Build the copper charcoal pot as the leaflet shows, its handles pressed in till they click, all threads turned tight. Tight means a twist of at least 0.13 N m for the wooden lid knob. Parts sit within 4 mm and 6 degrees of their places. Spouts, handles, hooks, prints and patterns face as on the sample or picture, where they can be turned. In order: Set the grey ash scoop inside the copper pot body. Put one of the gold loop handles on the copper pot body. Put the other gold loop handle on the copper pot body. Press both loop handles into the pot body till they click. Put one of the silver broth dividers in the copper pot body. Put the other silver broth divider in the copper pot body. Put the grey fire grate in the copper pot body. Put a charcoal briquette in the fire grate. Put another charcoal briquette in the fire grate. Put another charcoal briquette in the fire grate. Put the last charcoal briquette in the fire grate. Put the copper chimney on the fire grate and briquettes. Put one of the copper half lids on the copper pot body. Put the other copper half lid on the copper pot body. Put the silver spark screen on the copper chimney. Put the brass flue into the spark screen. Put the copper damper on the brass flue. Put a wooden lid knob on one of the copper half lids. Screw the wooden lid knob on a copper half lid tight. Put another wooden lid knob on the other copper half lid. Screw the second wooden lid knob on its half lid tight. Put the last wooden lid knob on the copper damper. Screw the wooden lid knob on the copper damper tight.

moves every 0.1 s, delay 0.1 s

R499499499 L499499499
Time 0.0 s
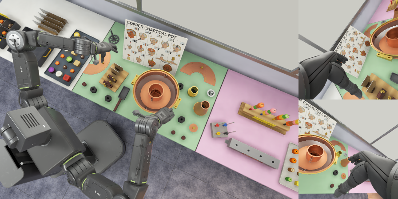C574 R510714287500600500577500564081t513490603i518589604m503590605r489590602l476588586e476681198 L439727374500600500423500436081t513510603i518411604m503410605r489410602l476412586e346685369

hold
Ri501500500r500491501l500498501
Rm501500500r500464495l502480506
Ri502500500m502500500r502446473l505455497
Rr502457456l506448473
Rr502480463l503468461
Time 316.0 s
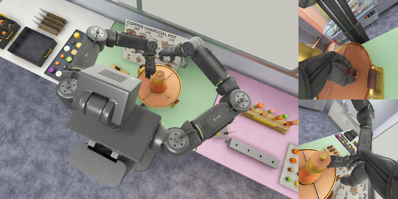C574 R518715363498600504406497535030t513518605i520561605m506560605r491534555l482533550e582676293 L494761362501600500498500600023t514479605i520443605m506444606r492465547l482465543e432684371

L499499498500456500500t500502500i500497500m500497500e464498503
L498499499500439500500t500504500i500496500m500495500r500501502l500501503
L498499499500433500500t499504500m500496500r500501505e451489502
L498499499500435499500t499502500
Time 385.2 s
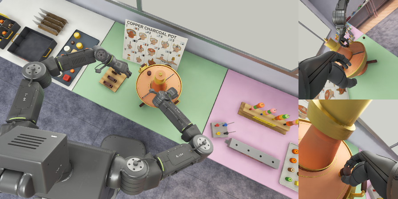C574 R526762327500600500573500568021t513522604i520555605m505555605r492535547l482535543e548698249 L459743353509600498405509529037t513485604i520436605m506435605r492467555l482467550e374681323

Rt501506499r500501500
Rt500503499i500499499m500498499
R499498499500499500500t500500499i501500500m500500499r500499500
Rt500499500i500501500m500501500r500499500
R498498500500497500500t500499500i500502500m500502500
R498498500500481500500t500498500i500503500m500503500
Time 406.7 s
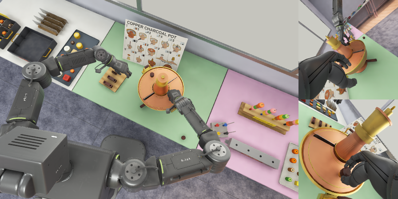C574 R529762322500600500470500595022t513520604i520555605m505555605r492534553l482533548e557677241 L459743353509600498405509529037t513485604i520436605m506435605r492467555l482467550e374681323

R496499498t500502500m500498500
Rr499501499l500501499
hold
Rm500498499
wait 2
Rt500502500i500499500m500499500
R498499498500501500500t500499500i500500501m500500501
R498498498i500501500m500501500
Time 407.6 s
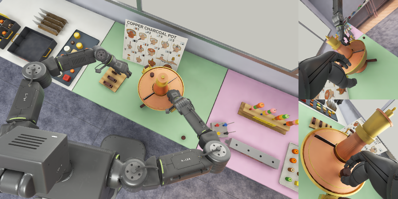C574 R528762322500600500470500595023t512519604i520555605m505555605r491534551l482534546e557677241 L459743353509600497405509529037t513485604i520436605m506435605r492467555l482467550e374681323

R499497499500499500500t500498500i500502500m500502500
R499491499500495500500t500497500i500503499m500502499
R499485499500490500500t500497500i500503500m500503500
R499480499500486500500t500495500i500507500m500508500r500500502l500500501
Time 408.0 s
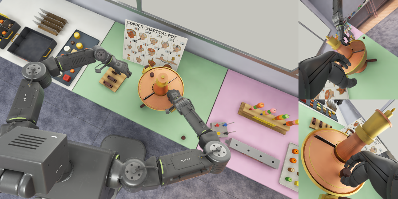C574 R528760322500600500467500595028t512517604i520557605m505558605r491534551l482534546e558676241 L459743353509600497405509529037t513485604i520436605m506435605r492467555l482467550e374681323

R498479499500486500500t501497500m500507500l500499502
R498484499500489500500i500505500l500499502
Rr500500502l500499502
hold
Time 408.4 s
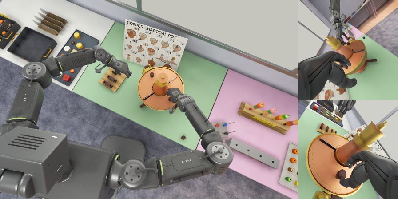C574 R528754322500600500454500589038t513514604i520564605m505565606r491534553l482533548e558673240 L459743353509600497405509529037t513485604i520436605m506435605r492467555l482467550e374681323

Rr500500502l500500502
hold
R499499499
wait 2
R499499498
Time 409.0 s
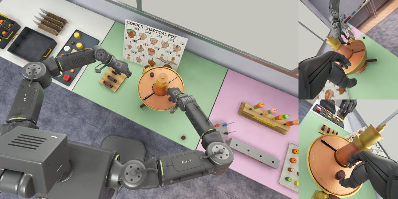C574 R528754322500600500453500588039t513514604i520564605m505565605r491534555l482533550e558673240 L459743353509600498405509529037t513485604i520436605m506435605r492467555l482467550e374681323

R499499496500501500500 B501498503
R499499493500502500500 B502496507
R499499490500503500500 B502494510
R500500488500503500500 B503493513
R501499484500504500500 B504491516
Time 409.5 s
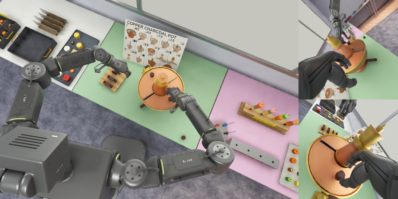C574 R528754322500600500453500588039t513514604i520564605m505565605r491534555l482533550e560673241 L458743353509600498404509528037t513485604i520436605m506435605r492467555l482467550e374681323

R501499482500504500500 B505489518
R501499480500505499500 B505488520
R501499478500505500500 B505488522
R501499476500505500500 B505487523
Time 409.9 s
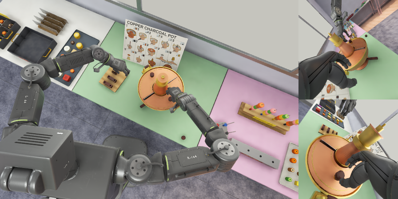C574 R528754323500600500453500588039t513514604i520564605m505565605r491534555l482533550e565672244 L455743356509600498403509522037t513485604i520436605m506435605r492467555l482467550e373681320

R500499475500506500500 B506486524
R500499475500506500500 B506486524
R501500476500506500500 B506487523
R501500477500505500500 B505488522
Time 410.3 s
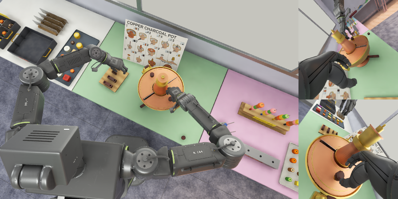C574 R528754323500600500453500588039t513514604i520564605m505565605r491534555l482533550e570671248 L452743359509600499402509515037t513485604i520436605m506435605r492467555l482467550e372681318

R500499478500505500500 B505489520
R499499480500504500500 B504490518
R500499482500504500500 B504491516
R500500485500503500500 B503492514
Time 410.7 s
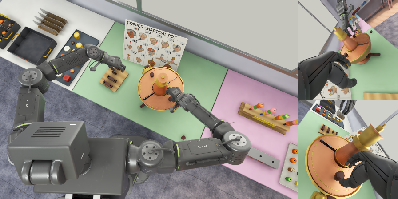C574 R528754323500600500453500588039t513514604i520564605m505565605r491534555l482533550e574669251 L449743361509600499401509510037t513485604i520436605m506435605r492467555l482467550e372681315

R500500488500503500500 B503494510
R499500492 B502496506
R499499494
hold
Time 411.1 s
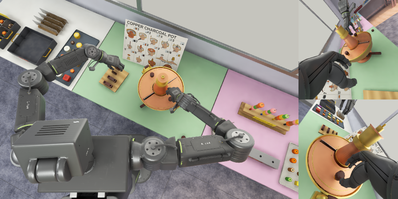C574 R528754323500600500453500588039t513514604i520564605m505565605r491534555l482533550e576668252 L448743362509600499401509507037t513485604i520436605m506435605r492467555l482467550e372681315

hold
hold
hold
hold
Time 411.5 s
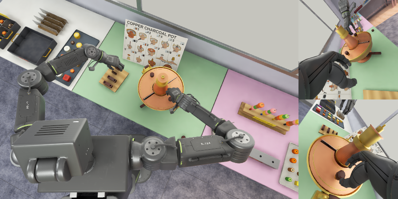C574 R528754322500600500453500588039t513514604i520564605m505565605r491534555l482533550e576668252 L448743362509600500401509507037t513485604i520436605m506435605r492467555l482467550e372681315

R510500504500497500500
R520500507499494500500
R533500509499488500500
R541499509500484500500
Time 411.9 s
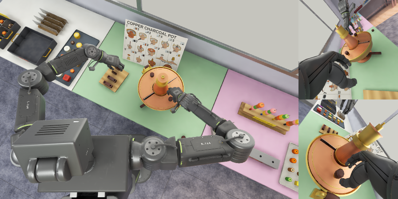C574 R532754323500600499450501586039t513514604i520564605m505565605r491534555l482533550e576668251 L448743362509600499401509507037t513485604i520436605m506435605r492467555l482467550e372681315

R548498504501480500500
R552498491501476500500
R554498476501472500500
R552498462501470501500
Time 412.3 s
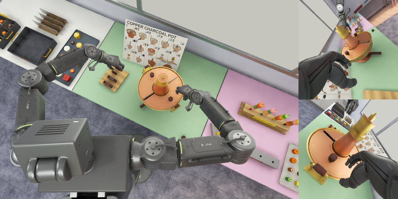C574 R546755324501600499434502576039t513514604i520564605m505565605r491534555l482533550e576667250 L448743362509600499401509507037t513485604i520436605m506435605r492467555l482467550e372681315

R547499453501469501500
R541504446501470501500
R532512441501470501500
R520521439500469500500
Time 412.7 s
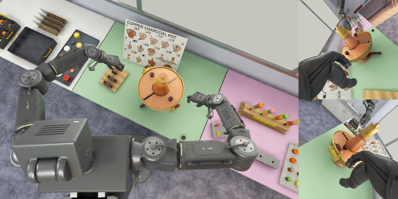C574 R564755309500600500411500546039t513514604i520564605m505565605r491534555l482533550e576665243 L448743362509600500401509507037t513485604i520436605m506435605r492467555l482467550e372681315

R508530439499469500500
R495537442499469499500
R485542445499469500500
R477545450500469500500
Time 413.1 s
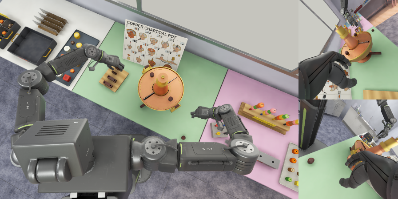C574 R567765290500600500401500513039t513514604i520564605m505565605r491534555l482533550e576666244 L448743362509600499401509507037t513485604i520436605m506435605r492467555l482467550e372681315

R473546453500470500500
R471547456500470500500
R473545460499472499500
R477542467500475499500
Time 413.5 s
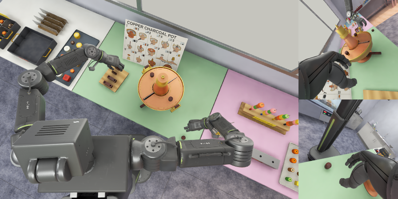C574 R559781275500600500402500479039t513514604i520564605m505565605r491534555l482533550e576672251 L448743362509600499401509507037t513485604i520436605m506435605r492467555l482467550e372681315

R483536475500481500500
R489530484500488500500
R494522492500494500500e495519509
R497513496
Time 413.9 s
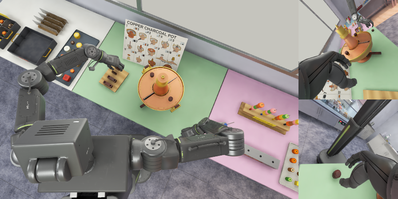C574 R554793267500600500409500459039t513514604i520564605m505565605r491534555l482533550e574680257 L448743362509600499401509507037t513485604i520436605m506435605r492467555l482467550e372681315

hold
R499501499
hold
hold
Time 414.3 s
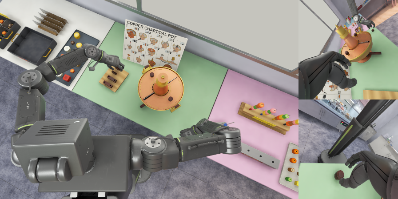C574 R553795266500600500409500458039t513514604i520564605m505565605r491534555l482533550e573681257 L448743362509600499401509507037t513485604i520436605m506435605r492467555l482467550e372681315

hold
hold
hold
R500499500
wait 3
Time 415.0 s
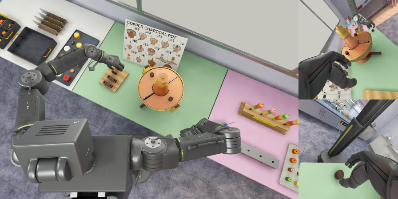C574 R553795267500600500409500458039t513514604i520564605m505565605r491534555l482533550e573681257 L448743362509600499401509507037t513485604i520436605m506435605r492467555l482467550e372681315

R498505499
R498511498
R498516498
R498517499
R498517499e494517502
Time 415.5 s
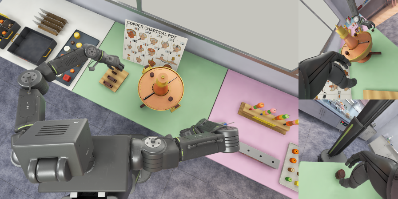C574 R553798267500600500409500458039t513514604i520564605m505565605r491534555l482533550e572684259 L448743362509600499401509507037t513485604i520436605m506435605r492467555l482467550e372681315

R499515499
R499510498
hold
R499501499
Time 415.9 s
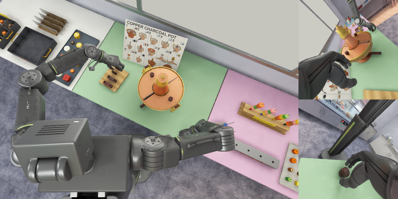C574 R553803267500600500409500458039t513514604i520564605m505565605r491534555l482533550e571689259 L448743362509600499401509507037t513485604i520436605m506435605r492467555l482467550e372681315

hold
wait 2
Rt500505500i500495500m500495500
hold
Ri500495500m500495500
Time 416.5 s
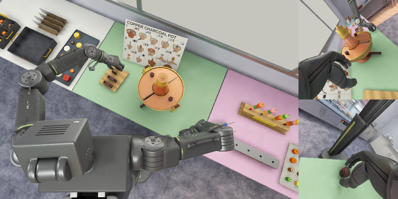C574 R553804267500600500409500458037t513514604i520563605m505564605r491534555l482533550e570689259 L448743362509600499401509507037t513485604i520436605m506435605r492467555l482467550e372681315

Rt500504500i500495500m500494500
Ri500495500m500494500
Rt500503500i500495500m500494500
Rt500504500i500495500m500494500
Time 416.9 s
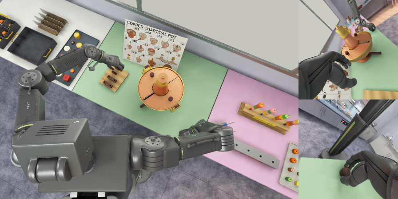C574 R553804267500600500409500458024t513520604i520556605m505556606r491534555l482533550e570689259 L448743362509600499401509507037t513485604i520436605m506435605r492467555l482467550e372681315

Rt500501500i499500500m500499499
Rt500507498i499498499m500498498r500500499l501500499
Rt501512497i499496498m500496497r500500497l501500498
Rt501514497i499494498m500494498
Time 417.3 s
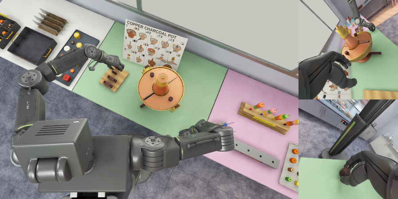C574 R553804267500600500409500458022t513520604i520555605m505555605r491534555l482533550e570689259 L448743362509600499401509507037t513485604i520436605m506435605r492467555l482467550e372681315

Rt501512497l501500498
R499494499t501512497i499493498m499494498r500500498l501500498
R499484499m499494498r500500498
R498469501500501500500r500500498l500500498
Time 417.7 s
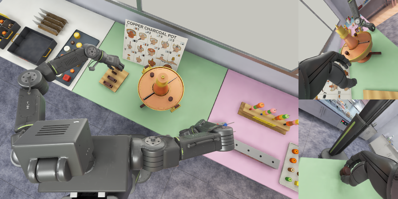C574 R553803267500600500409500458020t513522604i520555605m505554605r492534552l483533547e571688259 L448743362509600499401509507037t513485604i520436605m506435605r492467555l482467550e372681315

R496454504500503500500
R494442509500506500500r500500498l500500498
R492435514500509500500
R490431517500511500500
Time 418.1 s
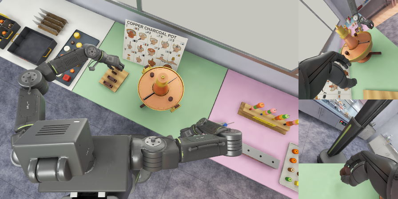C574 R552788268500600500408500462020t513522604i520555605m505553605r492534550l482533545e575674251 L448743362509600499401509507037t513485604i520436605m506435605r492467555l482467550e372681315

R488430519500512500500t500512497r500501498l500501499
R488429520500512500500
R487429520500513501500
R487430521500513501500
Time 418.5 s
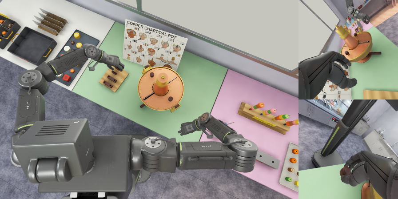C574 R549766275501600500403501474019t512522604i520555605m505553605r492535548l482534544e576660240 L448743362509600499401509507037t513485604i520436605m506435605r492467555l482467550e372681315

R487431522500512501500r500501499l500501499
R486431525500512501500
R485433527499512501500
R482435531499512501500
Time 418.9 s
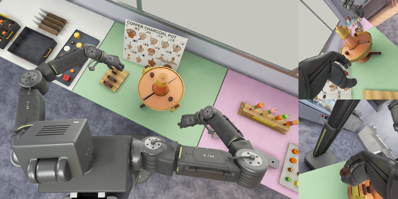C574 R545746282501600500401501486019t512522604i520555605m505553605r492535547l482535543e575653233 L448743362509600499401509507037t513485604i520436605m506435605r492467555l482467550e372681315

R480439535500512500500
R477444541500512500500
R474450547500513500500
R471459553500513501500
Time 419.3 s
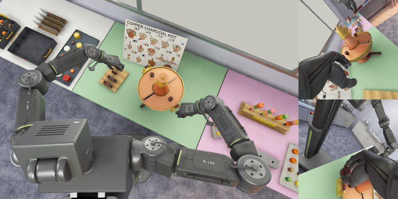C574 R538724295501600500400501501019t512522604i520555605m505553605r492535547l482535543e574651232 L448743362509600499401509507037t513485604i520436605m506435605r492467555l482467550e372681315

R468468558501513501500
R466479561501512501500
R465487563501512501500
R464493565501512501500
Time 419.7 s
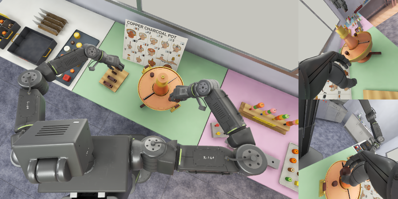C574 R530714311501600499401501514019t512522604i520555605m505553605r492535547l482535543e576657242 L448743362509600500401509507037t513485604i520436605m506435605r492467555l482467550e372681315

R464495565501513501500
R466493560501512500500
R470488551501512500500e485523552
R478491537501509500500
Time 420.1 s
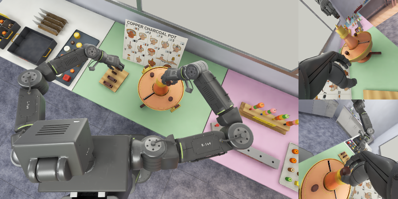C574 R518712334500600499404501528019t512522604i520554605m505553605r492535547l482535543e573672266 L448743362509600499401509507037t513485604i520436605m506435605r492467555l482467550e372681315

R487501521
R494509508
R498509501
hold
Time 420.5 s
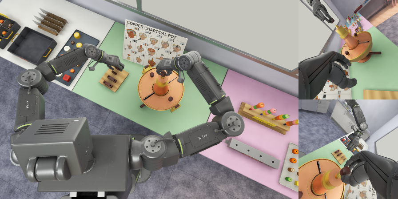C574 R514712342500600500406500534019t512522604i520554605m505553605r492535547l482535543e571674271 L448743362509600499401509507037t513485604i520436605m506435605r492467555l482467550e372681315

hold
hold
hold
hold
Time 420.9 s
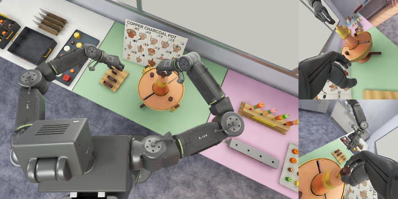C574 R514713342500600500406500534019t512522604i520554605m505553605r492535547l482535543e571674271 L448743362509600499401509507037t513485604i520436605m506435605r492467555l482467550e372681315

hold
R499499498
R498499498
R498499498
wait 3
Lt500503501i499496502m499504498
Lt499510501i497488502m499515490
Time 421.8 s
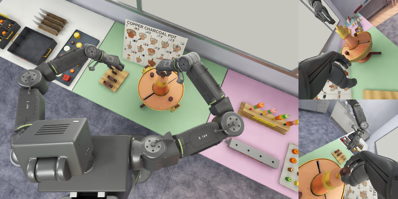C574 R513713341500600500406500534019t512522604i520554605m505553605r492535547l482535543e571674271 L448743362509600499401509507037t513486604i520436605m506436605r492467555l482467550e372681315

Lt500519500i496481500m499526474
Lt500521498i495481497m500523466
Li495487497m501512471
Lt500508498m501501484
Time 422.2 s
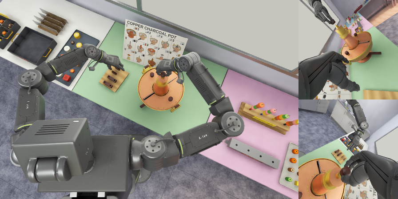C574 R514713341500600500406500534019t512522604i520554605m505553605r492535547l482535543e571674271 L448743362509600499401509507054t512505604i515415605m504463575r492467555l482467550e372681315

Lm500501492
Lm500500496
Lt500501500
hold
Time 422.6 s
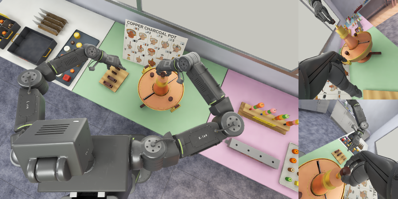C574 R514713341500600500406500534019t512522604i520554605m505553605r492535547l482535543e571674271 L448743362509600499401509507061t512511603i513411604m505463563r492467555l482467550e372681315

hold
L507496497495496500500t500492502i500502501
L516492495489492501500t500486502i500508502
Rt502512497i499493498m500495499r499501500 L526489494481486501500t500484501i500511501
L531488493475482500500t500489500i500512501
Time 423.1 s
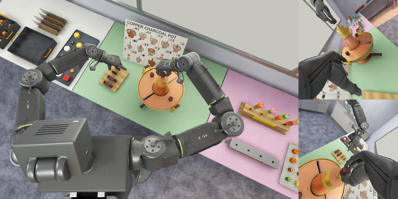C574 R513713341500600500406500534019t512522604i520554605m505553605r492535547l482535543e571674271 L451742361509599493400509502049t513501605i513416605m505463562r492467555l482467550e375680316

L533487492472479498500t500491500i500511500
L533487492471478496500t500489500i500511500
L532487491471478494500t500489500i500510500e522504502
L532487491471478493500t500499500i500507500e521508501
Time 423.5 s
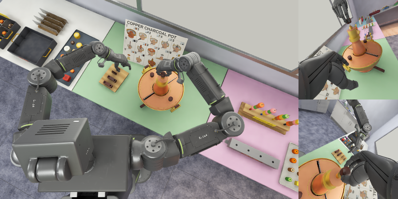C574 R514713341500600500406500534019t513522604i520555605m505553606r491536547l482535543e571674271 L461738359514594469402507479031t512490605i513429606m505463562r492467555l482467550e382681317

L532487491472478491500t500497499m500500499l501500499e515509499
L532488491472478489500t500501500i500503500m500501500l501500500
L531488490473478487500t500497500i500504500e505523493
L530488490474478485500t500498500i500505499e502526492
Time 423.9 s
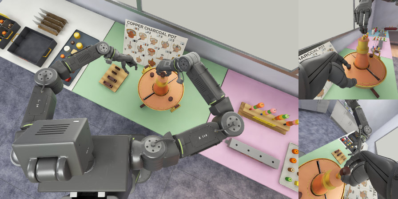C574 R513713341500600500406500534019t513522604i520555605m505553606r491536547l482535543e571674271 L472734355533578446411505454023t513485604i513436606m505463562r492467555l482467550e387683317

L530487490476477483500t500493499i500508499m500500498r500499498l500500498e499531490
L530487490477477482500t500499500i500502500m500499500r500500501l500501500e498532487
L530486490478477480500t500499500i500498500r500500501l500500501e499534486
L530485490479478478500t500501500
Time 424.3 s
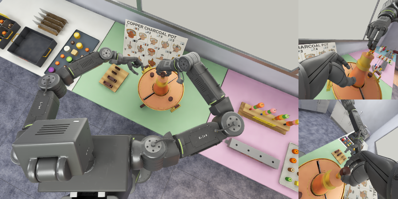C574 R513713341500600500406500534019t513522604i520555605m505553606r491536547l482535543e571674271 L485728352562549439429503429016t513481604i513442605m505464561r492466555l482467549e387695313

L530487489480478477500e505542478
L530489488482479477500e511546473
L527493488486482480500e515542473
Rt500512497 L523496488491486485500
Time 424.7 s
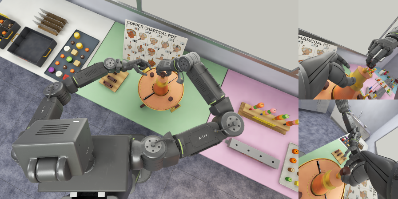C574 R514713341500600500406500534019t513522604i520555605m505553606r491536547l482535543e571674271 L496723349585518450449501414018t513482604i513439605m505463562r492466556l482467550e389708306

L515499491495492491500
hold
hold
hold
